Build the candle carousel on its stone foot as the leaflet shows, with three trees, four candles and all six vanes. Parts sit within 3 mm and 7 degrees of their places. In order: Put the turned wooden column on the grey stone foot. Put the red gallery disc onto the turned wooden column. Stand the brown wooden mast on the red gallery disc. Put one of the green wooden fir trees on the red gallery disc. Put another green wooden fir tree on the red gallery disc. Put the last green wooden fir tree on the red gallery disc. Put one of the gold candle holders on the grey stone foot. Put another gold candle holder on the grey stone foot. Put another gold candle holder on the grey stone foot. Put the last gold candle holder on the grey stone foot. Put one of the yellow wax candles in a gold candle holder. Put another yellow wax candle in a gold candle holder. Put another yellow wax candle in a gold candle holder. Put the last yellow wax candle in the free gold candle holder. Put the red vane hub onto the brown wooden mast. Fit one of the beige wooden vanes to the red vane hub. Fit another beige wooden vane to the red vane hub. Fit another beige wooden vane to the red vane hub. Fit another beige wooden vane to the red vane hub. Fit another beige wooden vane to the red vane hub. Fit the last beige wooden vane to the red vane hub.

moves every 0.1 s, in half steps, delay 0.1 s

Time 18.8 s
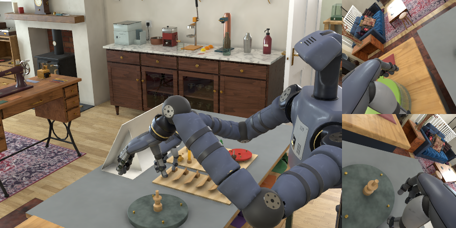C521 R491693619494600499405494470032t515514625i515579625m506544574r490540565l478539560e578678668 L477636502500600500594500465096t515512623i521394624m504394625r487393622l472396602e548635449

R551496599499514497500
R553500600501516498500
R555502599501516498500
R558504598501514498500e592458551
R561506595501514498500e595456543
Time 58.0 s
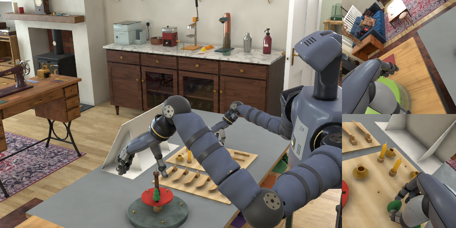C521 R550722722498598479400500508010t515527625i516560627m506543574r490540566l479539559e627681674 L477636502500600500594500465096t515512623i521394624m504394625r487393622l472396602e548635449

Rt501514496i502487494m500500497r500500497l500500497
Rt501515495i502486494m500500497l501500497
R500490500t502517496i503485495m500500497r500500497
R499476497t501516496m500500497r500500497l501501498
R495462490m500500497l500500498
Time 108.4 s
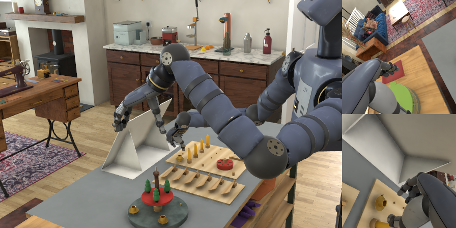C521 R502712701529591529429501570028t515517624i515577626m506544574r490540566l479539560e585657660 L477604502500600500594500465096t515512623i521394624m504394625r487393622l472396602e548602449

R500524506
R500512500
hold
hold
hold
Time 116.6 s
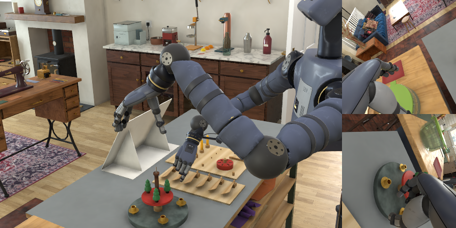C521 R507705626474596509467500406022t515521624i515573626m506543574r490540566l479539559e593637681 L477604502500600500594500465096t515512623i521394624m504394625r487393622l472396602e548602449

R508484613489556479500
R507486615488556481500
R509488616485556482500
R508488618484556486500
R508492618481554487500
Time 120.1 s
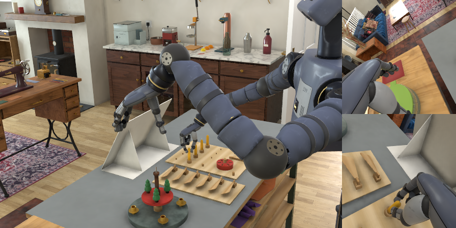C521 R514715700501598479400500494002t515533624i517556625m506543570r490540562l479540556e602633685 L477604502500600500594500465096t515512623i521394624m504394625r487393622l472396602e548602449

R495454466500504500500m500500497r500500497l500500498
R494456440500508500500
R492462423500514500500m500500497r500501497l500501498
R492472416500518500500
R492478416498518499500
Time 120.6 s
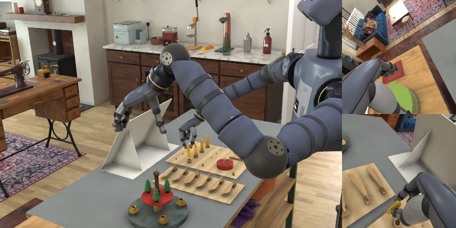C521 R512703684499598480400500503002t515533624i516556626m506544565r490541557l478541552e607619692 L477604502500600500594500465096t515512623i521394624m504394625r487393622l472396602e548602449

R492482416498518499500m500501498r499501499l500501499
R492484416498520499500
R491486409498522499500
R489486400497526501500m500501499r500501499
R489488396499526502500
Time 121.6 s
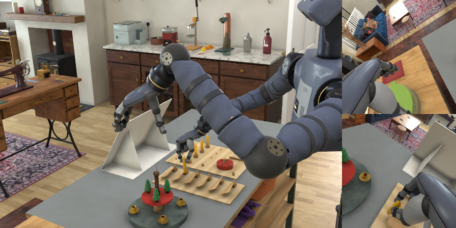C521 R506697633490598480410500544003t515533624i516556626m506545563r490542556l478542551e600645677 L477604502500600500594500465096t515512623i521394624m504394625r487393622l472396602e547602449

R490500392500524500500e452576415
R490504394500524500500e452566410
R491510403502520501500e456554411
R492518416502514501500e465544421
R494526440500508500500e479530441
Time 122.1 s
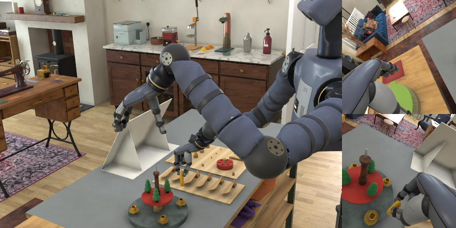C521 R503699606486598483420499561003t515533624i516556626m506545563r490542556l478542551e588662655 L477604501500600500594500465096t515512623i521394624m504394625r487393622l472396602e548602449

R497532461500504500500e491520461
R499528480500502500500
R500520494
R502510501
hold
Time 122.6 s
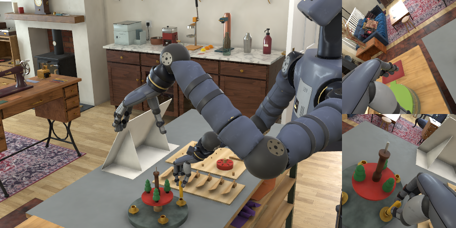C521 R502705601486598483422499562003t515533624i516556626m506545563r490542556l478542551e588665649 L477604502500600500594500465096t515512623i521394624m504394625r487393622l472396602e548602449

hold
hold
R501504498503500503500
R499508497506500506500
R501514498504500506500
R500516500503500503500
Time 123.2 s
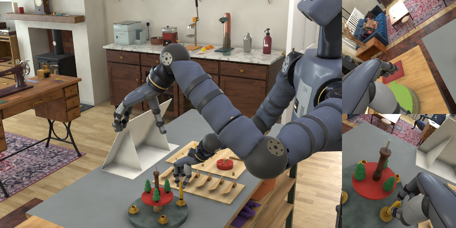C521 R502705601484598485422496562003t515533624i516556626m506545563r490542556l478542551e588665649 L477604502500600500594500465096t515512623i521394624m504394625r487393622l472396602e548602449

R502520501
R501518498
R500516500
R500512500
hold
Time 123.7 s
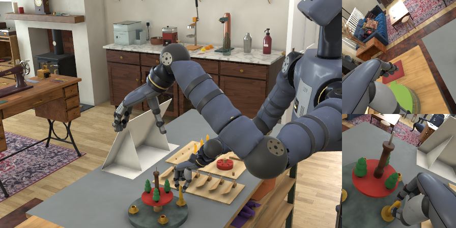C521 R502710601482598487422494562003t515533624i516556626m506545563r490542556l478542551e589666648 L477604502500600500594500465096t515512623i521394624m504394625r487393622l472396602e548602449

R500502500
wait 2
Rt501507498i501492497
R500498500t500501500i500499500
Rt500499500i500501500
Rt500498500i500503500
Rt500497500i499504500
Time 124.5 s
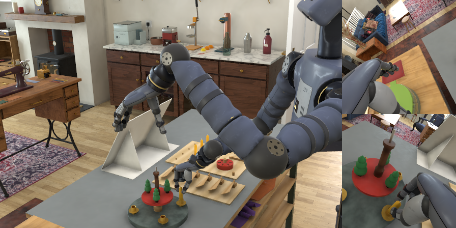C521 R502711601483598487422494562005t515532625i516558626m506545563r490542556l478542551e589666648 L477604502500600500594500465096t515512623i521394624m504394625r487393622l472396602e548602449

Rt500492499i499510499m500500502r500499502l500499501
R500498500t500498500i499504500m500498506r500497503l500500503
R500490500t501492500i500509499m500499504r500499506l500499504
R502476501t501493500i500508499m500499506r500499504
R502460511t500495500i500507500m500501504r500500503l501497504
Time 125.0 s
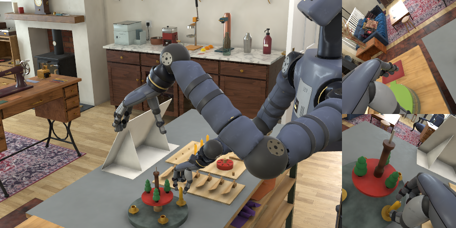C521 R502710601482598487422494562014t515526624i515566626m507544567r490540560l478541554e589666648 L477604502500600500594500465096t515512623i521394624m504394625r487393622l472396602e548602449

R505450527t500498500m500501504r500500502l501498503e498484529
R510454559501502498500i500501500m500500504r500500502l501499503e507474550
R515464586501504496500m500500502r500500502e521466565
R519476605504508495500m500500501r500500502e532460571
R519482611504508495500m500499501r500500502e534456570
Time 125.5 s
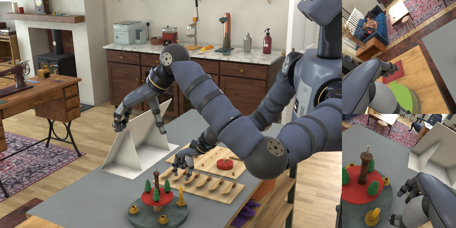C521 R505698615484598488423495564024t515520624i515573625m507544573r490540564l479539559e593659661 L477604502500600500594500465096t515512623i521394624m504394625r487393622l472396602e548602449

R518490613504508495500e537454569
R519492611504508495500e536450564
R519496611505510493500e534446559
R518496613505510493500
R518498613505508493500
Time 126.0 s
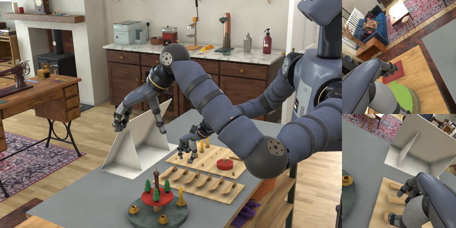C521 R510696642487599492428496569023t515520624i515573625m507543574r490540566l479539559e601648675 L477604502500600500594500465096t515512623i521394624m504394625r487393622l472396602e548602449

R519500611505508493500
R519502611505508493500
R518502613502508494500
R518504613502508494500e518436532
R519506611505510493500e511440528
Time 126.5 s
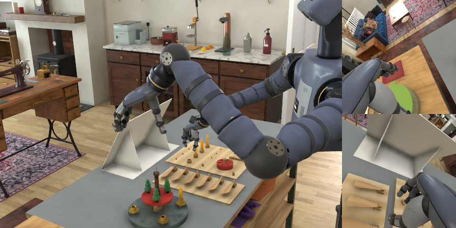C521 R516697675493600496433499575023t515520624i515573625m507543574r490540566l479539559e610629688 L477604502500600500594500465096t515512623i521394624m504394625r487393622l472396602e548602449

R519508611505510493500
R517512611505508493500
R517516606504506495500
R516522595501506496500
R513528575501504498500
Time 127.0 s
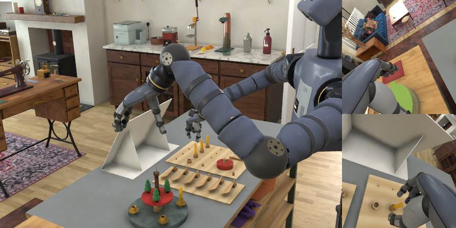C521 R521700704499600499439500579023t515520624i515573625m507543574r490540566l479539559e611620692 L477604502500600500594500465096t515512623i521394624m504394625r487393622l472396602e548602449

R511532553
R507530528
R502522511
R500512500
hold
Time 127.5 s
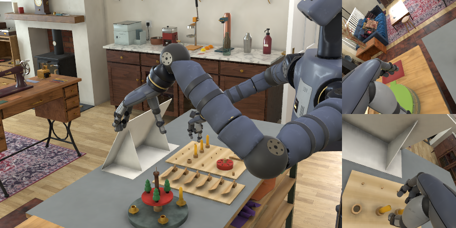C521 R523707714500600499440500580023t515520624i515573625m507543574r490540566l479539559e611623691 L477604502500600500594500465096t515512623i521394624m504394625r487393622l472396602e548602449

hold
hold
R502510501501502498500t500503500i500497500
R502524501t500505500i500496500
R503538499503500499500t500505500i500496500
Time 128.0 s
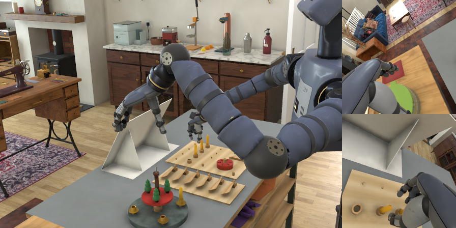C521 R523708714500600500440500580022t515521624i515573625m507543574r490540566l479539559e611625690 L477604502500600500594500465096t515512623i521394624m504394625r487393622l472396602e548602449

R502544501t500504500i500496500
R500536500t500504500i500496500
R500522500t500504500i500496500
R500510500t500504500i500496500
R501504498t500504500i500496500
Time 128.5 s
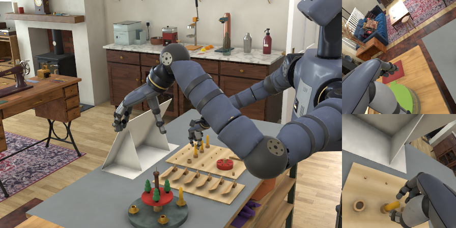C521 R523717714501600501440500580011t515529624i515566625m507543574r490540566l479539559e610632687 L477604502500600500594500465096t515512623i521394624m504394625r487393622l472396602e548602449

Rt499504500i500496500
Rt499504500i500495500
Rt500504500i501495500
Rt500504500i500495500
Rt500502499i500497499
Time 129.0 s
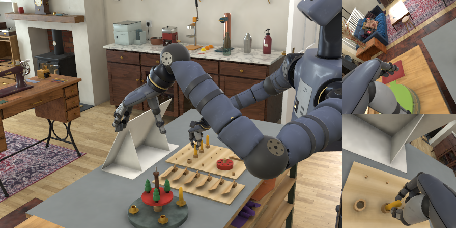C521 R523717714501600501440500580004t515533625i516560626m507543574r490540566l479539559e610633686 L477604502500600500594500465096t515512623i521394624m504394625r487393622l472396602e548602449

Rt501508497i501493497m500500498r500500498l500501499
Rt501513495i502488495m500500497r500500497l501500497
Rt502514495i502487495m500500497r500500497l501500497
Rm500500497r500500497l501500497
R500498500m500500497r500500497
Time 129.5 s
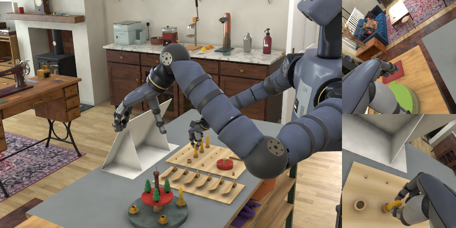C521 R523717714501600501440500580001t515535624i516559625m507543571r490540563l479539556e610632686 L477604502500600500594500465096t515512623i521394624m504394625r487393622l472396602e548602449

R500490500m500500497r500500497l500500498
R500480500m500500497r500500497l500500498
R499468496
R498458489m500500497r500501498l500501498
R490450464500494500500
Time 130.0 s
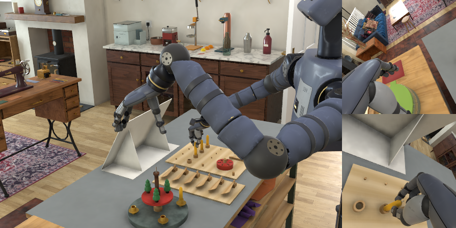C521 R523712713501600501440500580001t515535624i516559625m507544567r490540559l479539553e611628689 L477604502500600500594500465096t515512623i521394624m504394625r487393622l472396602e548602449

R483448436500488500500m500500497r500501498
R478450409498476499500
R472450390500464500500m500501498r499501499l500501499e493476508
R469454380500456500500
R469458380500450500500
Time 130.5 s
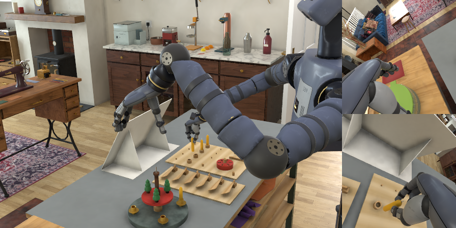C521 R517699692500600502425499566001t515535624i516559625m507544563r490541557l478541551e610622691 L477604502500600500594500465096t515512623i521394624m504394625r487393622l472396602e548602449

R469462380500446500500r500502499l500501500
R467462380499446502500
R468464378497446501500
R468464378498446499500
R468466378500446500500
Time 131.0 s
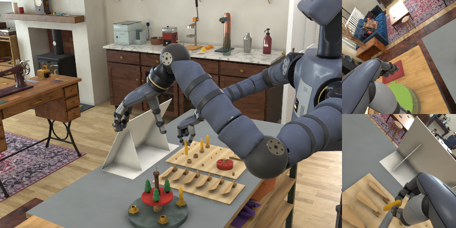C521 R509689660499600501403499523002t515535624i516559625m507545563r490543556l478542551e603627688 L477604502500600500594500465096t515512623i521394624m504394625r487393622l472396602e548602449

R469468376499446502500
R469470376499446502500
R469472376497448501500
R469476376497448501500
R469480376499446502500
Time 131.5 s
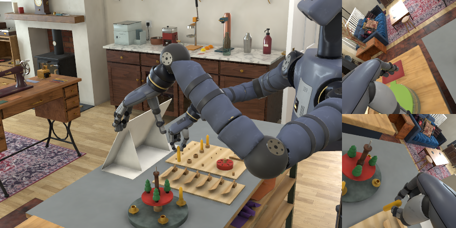C521 R501682630498600501402498479002t515535624i516559625m507545563r490543556l478542551e591635681 L477604502500600500594500465096t515512623i521394624m504394625r487393622l472396602e548602449

R467486375499446502500
R467494375500446500500
R467506375498446499500
R468518378497448501500
R472540385499452502500
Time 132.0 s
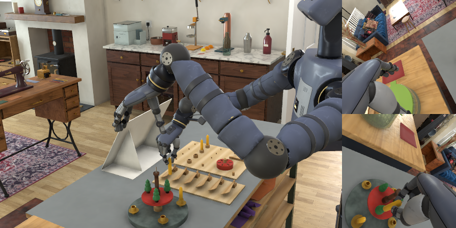C521 R492679597498600499424498435002t515535624i516559625m507545563r490543556l478542551e570642665 L477604502500600500594500465096t515512623i521394624m504394625r487393622l472396602e548602449

R475558399499456502500
R481572425497466501500
R487578453497476501500
R496574477499488502500
R499562491499496502500
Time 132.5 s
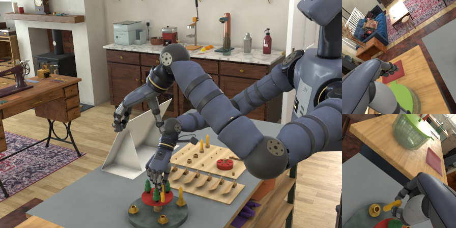C521 R485695573498600498452497412002t515535624i516559625m507545563r490543556l478542551e558647645 L477604501500600500594500465096t515512623i521394624m504394625r487393622l472396602e548602449

R501542498499498502500
R502526501
R499512502
hold
R500500500
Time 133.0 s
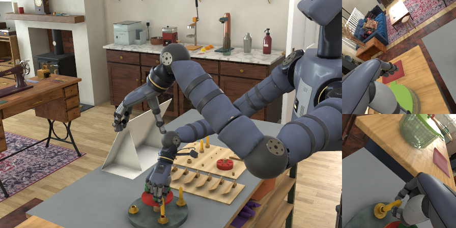C521 R485705572497600497455496411002t515535624i516559625m507545563r490543556l478542551e559650641 L477604502500600500594500465096t515512623i521394624m504394625r487393622l472396602e548602449

hold
hold
R502504501
R502510501
R502514501
R502516501
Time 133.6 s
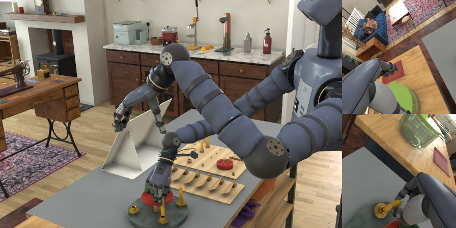C521 R485706572497600497455496411002t515535624i516559625m507545563r490543556l478542551e559651641 L477604502500600500594500465096t515512623i521394624m504394625r487393622l472396602e548602449

R502518501
R500518500
R500516500
R500512500
hold
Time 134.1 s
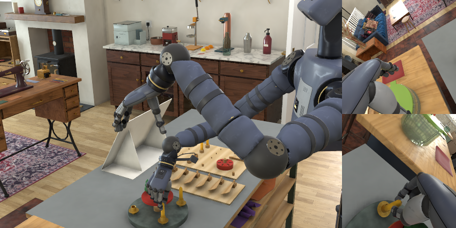C521 R485711572497600497455497411002t515535624i516559625m507545563r490543556l478542551e560652640 L477604502500600500594500465096t515512623i521394624m504394625r487393622l472396602e548602449

R500502500
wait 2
R500500500t501507498i501493498
Rt500501500i500499500
R500498500t500499500i500501500
Rt500498500i500503500
Rt500497500i500503500
R500500500t500495500i499505500m500500502r500499502l500499501
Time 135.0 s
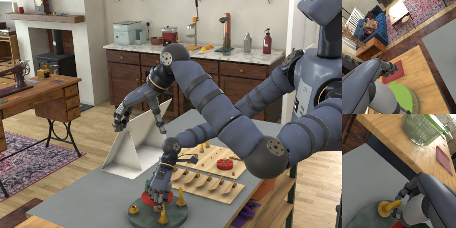C521 R485711572497600498455497411005t515533624i516561625m507545563r490543556l478542551e560652640 L477604502500600500594500465096t515512623i521394624m504394625r487393622l472396602e548602449

Rt500496500i499503500m500500504r500498504l501498503
R500490500t501490500i500509500m500499504r500497505l501498506
R500478500i500508500m499499507r500499506l500500504
R499460502m499500504l500500502
R503444503500502500500t500497500m500500506r500501503l500500502e491480524
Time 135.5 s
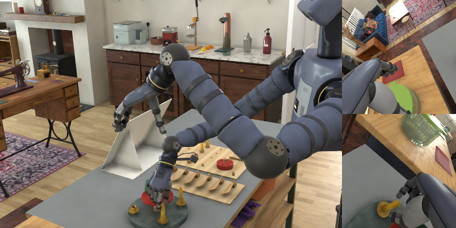C521 R485708572497600497455496411020t515522624i515572625m506543570r490540563l478540556e559651641 L477604502500600500594500465096t515512623i521394624m504394625r487393622l472396602e548602449

R506422517501510498500m500500503r500500502
R510408536501516498500r500500502
R517410564500530500500m500500501l501500501
R525422588500542500500
R533442608499552497500l500499501
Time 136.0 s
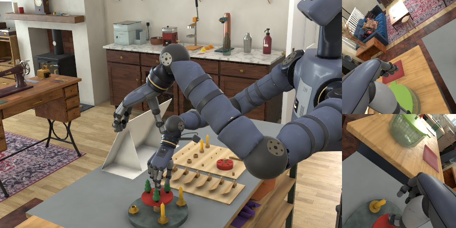C521 R488687582497600498440497420023t515520624i515573625m506543574r490541566l479540559e564645657 L477604501500600500594500465096t515512623i521394624m504394625r487393622l472396602e548602449

R534460617499558497500l500499501
R535478619501560498500
R535488621501560498500
R534498623501558498500
R536504624501558498500
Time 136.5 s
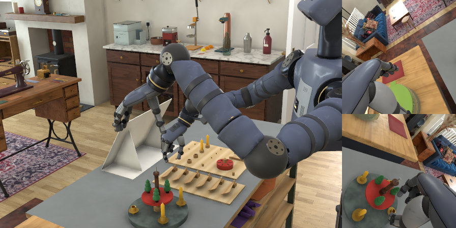C521 R497679613497600499408497462023t515520624i515573625m506543574r490541566l478539560e584639676 L477604502500600500594500465096t515512623i521394624m504394625r487393622l472396602e548602449

R536510624501560498500
R536514624501560498500
R535518621501560498500
R535520621501558498500
R535522621501558498500
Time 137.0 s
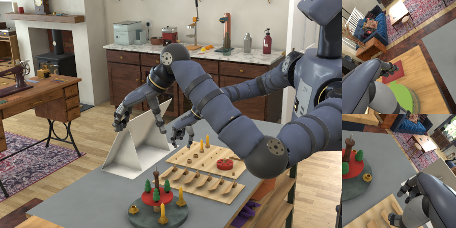C521 R506681642498600500401498510023t515520624i515573625m506543574r490541566l478539560e599631686 L477604502500600500594500465096t515512623i521394624m504394625r487393622l472396602e548602449

R535522621501560498500
R535524621501560498500e529458519
R535524621501560498500
R535524621501560498500
R535526621500560500500
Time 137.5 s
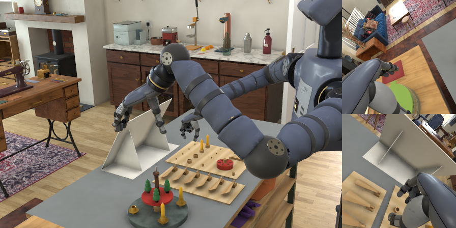C521 R517688678499600501423499564023t515520624i515573625m506543574r490541566l478539560e609619692 L477604502500600500594500465096t515512623i521394624m504394625r487393622l472396602e548602449

R535530619500560500500
R535530619501558498500
R534532617501554498500
R532534612500548500500
R530536598500536500500e496518494
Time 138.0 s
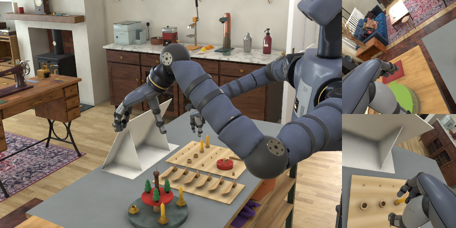C521 R526696710500600500466500594023t515520624i515573625m506543574r490541566l478539560e611621691 L477604502500600500594500465096t515512623i521394624m504394625r487393622l472396602e548602449

R525536584500524500500e493514495
R517534564500514500500e494520494
R514534543
R508528524503502499500
R503520510
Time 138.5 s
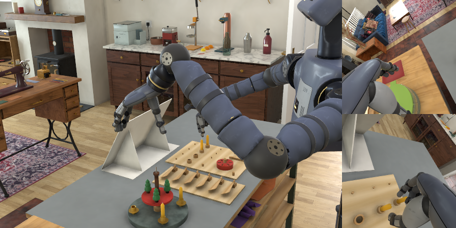C521 R532705728500600499482501598023t515520624i515573625m506543574r490541566l478539560e610625690 L477604502500600500594500465096t515512623i521394624m504394625r487393622l472396602e547602449

R500512500
hold
hold
hold
R500510500499500502500t500504500i500495500
R501522498
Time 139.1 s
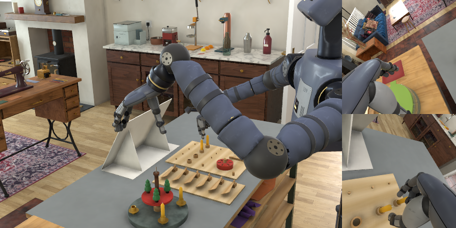C521 R532707728500600500482500598023t515520624i515573625m506543574r490541566l478539560e609627689 L477604502500600500594500465096t515512623i521394624m504394625r487393622l472396602e547602449

R501536498t500504500i500495500
R500542500t500503500i500495500
R500536500t500503500i500495500
R500522500t500503500i500495500
R500510500t499503500i500495500
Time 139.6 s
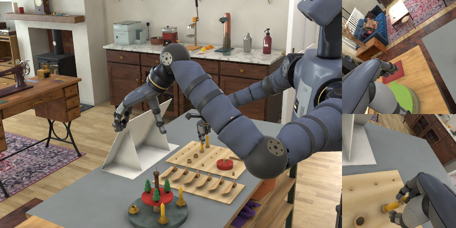C521 R532716728500600500482500598013t515526624i515565625m506543574r490541566l478539560e608634686 L477604502500600500594500465096t515512623i521394624m504394625r487393622l472396602e547602449

Rt499503500i500495500
Rt500504500i501495500
Rt500504500i500495500
Rt500504500i500495500
Rt500501500i500497500
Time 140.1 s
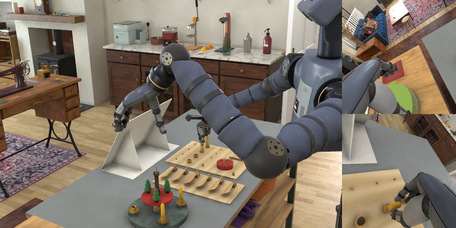C521 R532717728500600500482500598005t515531624i516558626m506543574r490541566l478539560e608634686 L477604502500600500594500465096t515512623i521394624m504394625r487393622l472396602e547602449

R500498500t501504499i501494498
R500490500t501510497i502490496m500500497r500500497l501500498
R501478498t501515495i502486494
R498466495i502487495m500500497r500500497l501500497
R489458490i503486495m500500497r500500497l501500497
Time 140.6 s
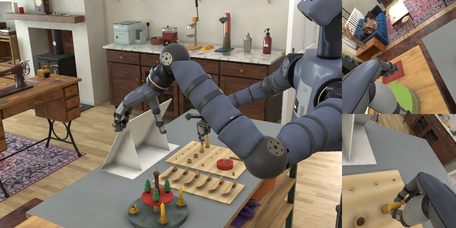C521 R532714728500600500482500598003t515532624i516556625m507544571r490541563l479539558e609631687 L477604502500600500594500465096t515512623i521394624m504394625r487393622l472396602e547602449

R467456469500496500500t502514496m500500497
R445458446500494500500t502509498i501490497m500500497r500500497l500500498
R427464425498488499500t502505499i499494498m500500497r500500497l500500498
R416468414498482499500m500500497l500501498
R413472406500478500500r500501498
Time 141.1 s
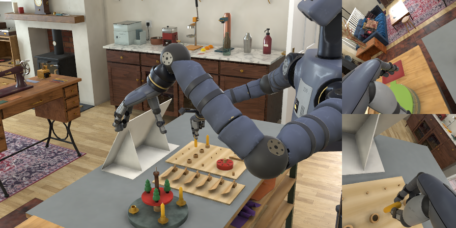C521 R521704717499600500478500597003t514532624i516556626m507544567r490540560l479539554e604632686 L477604502500600500594500465096t515512623i521394624m504394625r487393622l472396602e547602449

R414476403500476500500m500501499l500501499
R415480401500476500500e440526467
R417480400498476499500
R421482397498476499500
R424484393497476501500
